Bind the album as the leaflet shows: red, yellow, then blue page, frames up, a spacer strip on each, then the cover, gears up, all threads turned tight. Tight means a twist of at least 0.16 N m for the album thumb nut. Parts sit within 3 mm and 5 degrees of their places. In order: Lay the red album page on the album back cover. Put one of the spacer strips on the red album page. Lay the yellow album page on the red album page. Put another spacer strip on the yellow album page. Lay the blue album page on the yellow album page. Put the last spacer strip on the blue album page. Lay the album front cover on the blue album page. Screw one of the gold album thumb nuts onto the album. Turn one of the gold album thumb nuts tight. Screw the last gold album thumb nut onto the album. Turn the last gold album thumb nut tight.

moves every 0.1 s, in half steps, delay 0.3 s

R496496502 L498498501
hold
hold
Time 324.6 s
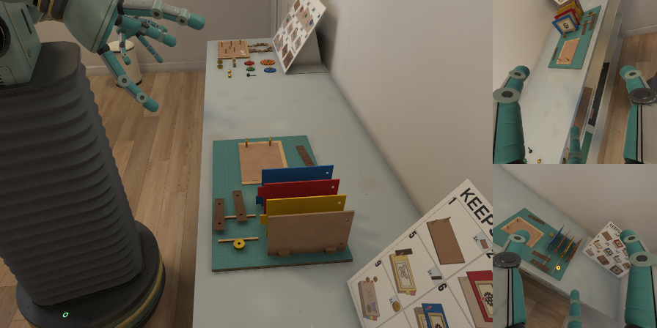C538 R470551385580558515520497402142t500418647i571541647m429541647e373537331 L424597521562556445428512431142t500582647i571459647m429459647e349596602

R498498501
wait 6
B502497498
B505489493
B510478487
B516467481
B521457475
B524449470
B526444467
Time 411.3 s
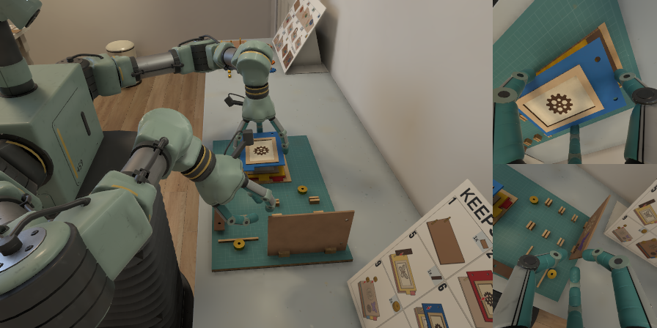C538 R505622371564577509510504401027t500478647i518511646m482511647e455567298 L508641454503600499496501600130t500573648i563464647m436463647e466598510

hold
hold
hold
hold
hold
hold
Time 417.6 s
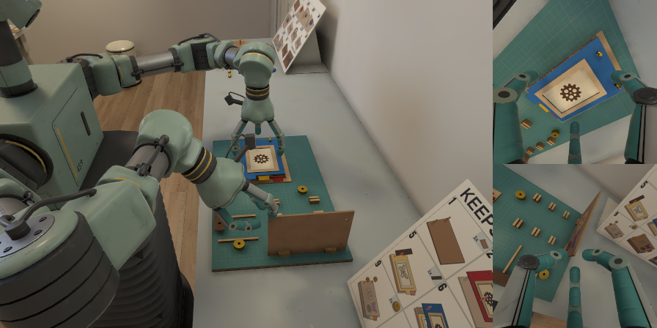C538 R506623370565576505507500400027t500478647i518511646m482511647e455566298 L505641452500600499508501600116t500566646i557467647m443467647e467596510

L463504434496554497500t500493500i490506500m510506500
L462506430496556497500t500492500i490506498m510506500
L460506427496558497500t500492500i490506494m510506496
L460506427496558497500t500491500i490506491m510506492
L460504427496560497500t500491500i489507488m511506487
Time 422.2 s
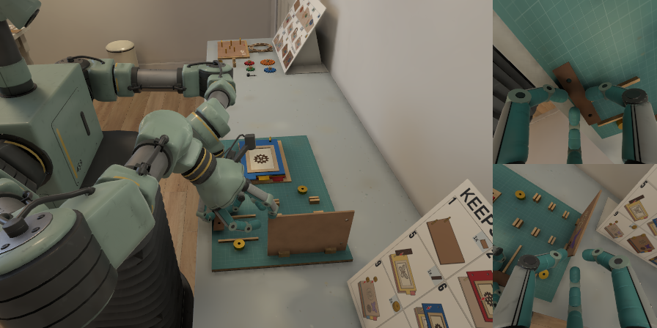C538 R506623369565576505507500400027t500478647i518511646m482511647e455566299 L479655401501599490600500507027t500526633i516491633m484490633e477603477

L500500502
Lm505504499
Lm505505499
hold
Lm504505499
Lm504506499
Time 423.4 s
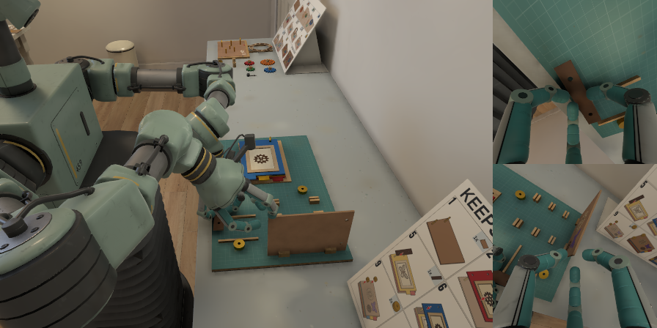C538 R505623369565576505507500400027t500478647i518511646m482511647e455566299 L479654401501599490600500507021t500527633i515491633m493492634e477603476

Li497502498
Lt500498499
hold
L498498502i499500500
hold
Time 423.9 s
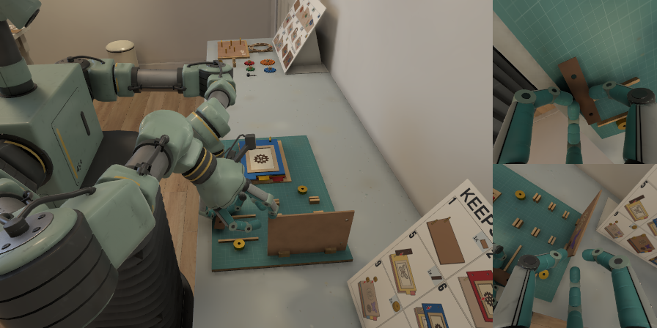C538 R506623369565576505507500400027t500478647i518511646m482511647e455566299 L479655401501599490600500507017t500531633i511494630m495495632e477603477

L498496502
L498488502
L497478504
L500466510500494500500
L506460525500484500500t500498499
L518464553502464502500
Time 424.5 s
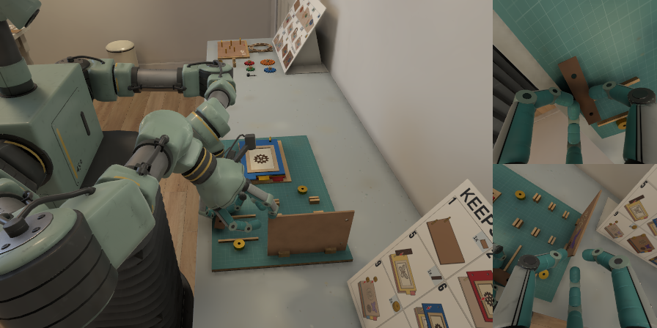C538 R506623369565576505507500400027t500478647i518511646m482511647e455566299 L479654401501600490600500507016t500531633i510494630m496496631e477602477

L532474582502444502500
L543480607503426505500
L547484620503416505500
L548482626503412505500
L550482627505412505500
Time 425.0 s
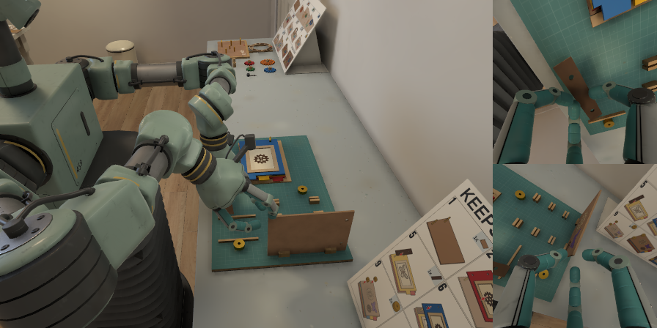C538 R506623369565576505507500400027t500478647i518511646m482511647e455566299 L484647411502600491595501531016t500531633i510494630m496497631e475598488

L552482627505412505500
L552482627505412505500
L548482624503412505500
L547482620503416505500
L541488605503426505500
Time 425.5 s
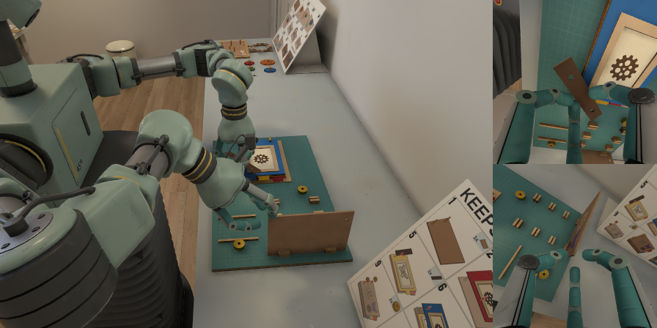C538 R506623369565576505507500400027t500478647i518511646m482511647e455566299 L495644440502600496553502585016t500531633i510494630m496497631e467597508

L533494588504440503500
L520508554504462503500
L510520526
L501520506
hold
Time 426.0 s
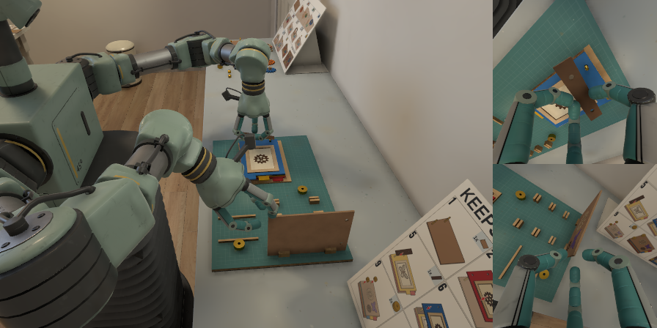C538 R506623370565576505507500400027t500478647i518511646m482511647e455566299 L505641464500600499498501600016t500531633i510494630m496497631e461596519

L498500500500500498500
hold
hold
hold
hold
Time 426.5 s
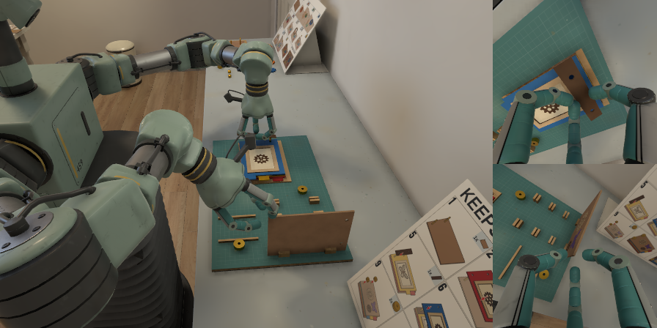C538 R506623370565576505507500400027t500478647i518511646m482511647e455566299 L506645466500600500493500600016t500531633i510494630m496497631e461598519

hold
R506506501 L500498502511498496500
R514516502 L501502504524498491500
R524528502 L503504505535496485500
R528532502500500498500 L506506503539496484500
R526530502 L504508503530496486500e516476472
R520522501 L500510502517498492500e511486481
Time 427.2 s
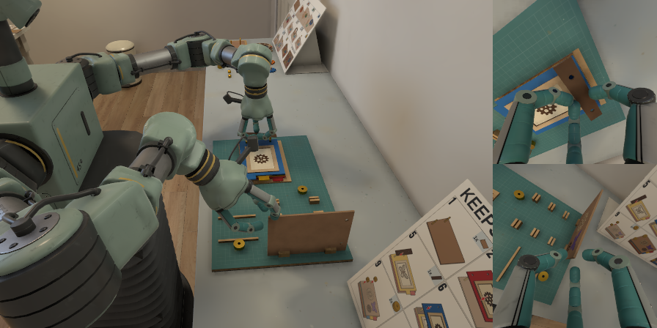C538 R508625370565576505507500400027t500478647i518511646m482511647e456567299 L506645467505599511492489599016t500531633i510494630m496497631e463595517

R510512501
L498502502
hold
hold
hold
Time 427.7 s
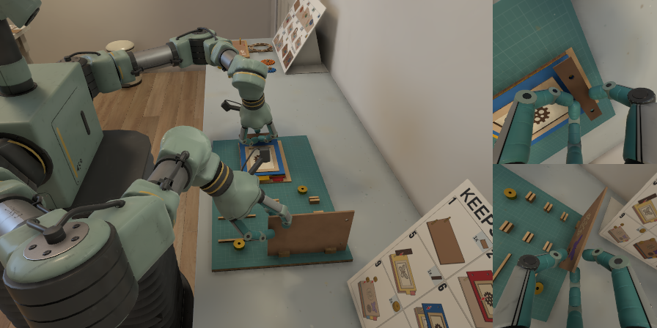C538 R512630370565576505507500400027t500478647i518511646m482511647e459571300 L507647468510596525489476596016t500531633i510494630m496497631e465592513

hold
hold
R500494502
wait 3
R498498500
L498502502
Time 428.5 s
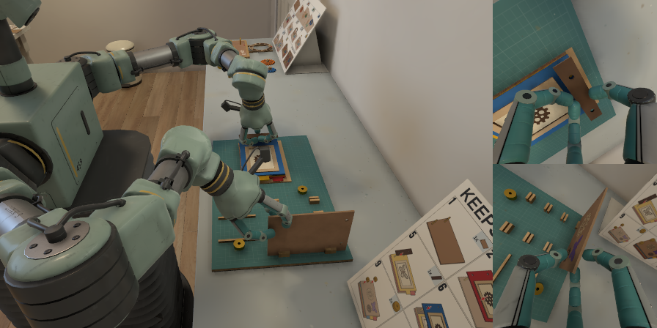C538 R513630370565576505507500400027t500478647i518511646m482511647e459571300 L507647468510596525489476597016t500531633i510494630m496497631e465592513

L498508502
L498512502500502500500
L498512500
L498510500
L498510500
L498510500
L498508502
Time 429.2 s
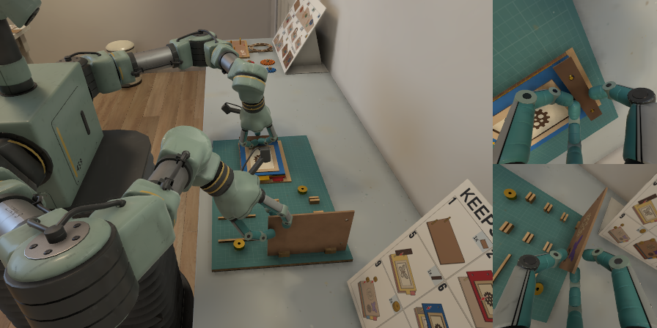C538 R513630370565576505507500400027t500478647i518511646m482511647e459571300 L507650468510596525490476597016t500531633i510494630m496497631e465594513

L498498502
hold
hold
hold
hold
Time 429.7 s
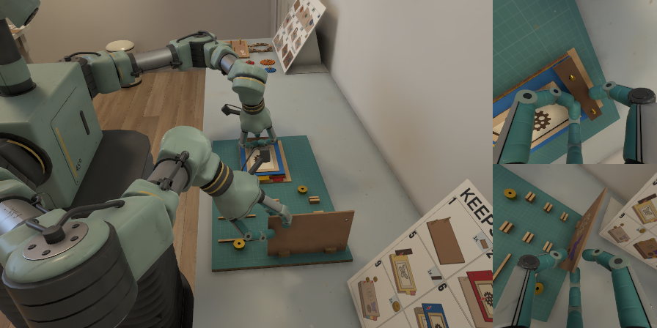C538 R513630370565576505507500400027t500478647i518511646m482511647e459571300 L507650468510596525490476597015t500531633i510495629m496497630e465594513

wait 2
L500498500
hold
L500498500500500498500
L500498502
L499500504
hold
L496500501
hold
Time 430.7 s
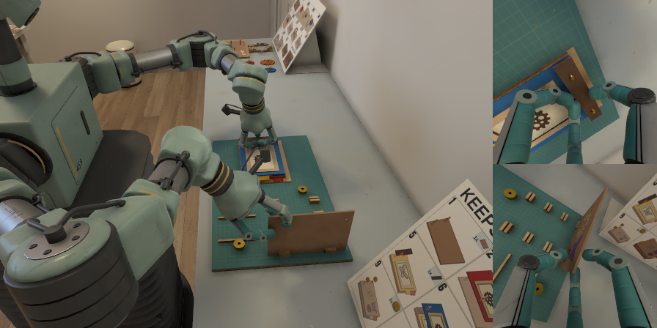C538 R513630370565576505507500400027t500478647i518511646m482511647e459571300 L507650468511596525490476597015t500531633i510495630m496497630e465594513

hold
L500500500
L502502500
hold
L500502502
L498502502
L498506502
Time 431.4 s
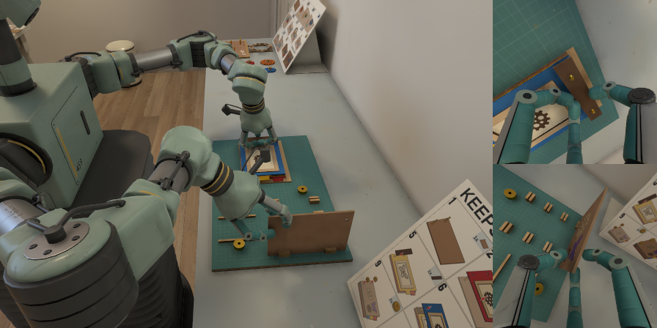C538 R512630370565576505507500400027t500478647i518511646m482511647e459571300 L507650468511596525490476597015t500531633i510495630m496497630e465594513

L498508502
L498508502
L498498502500500500500
hold
hold
hold
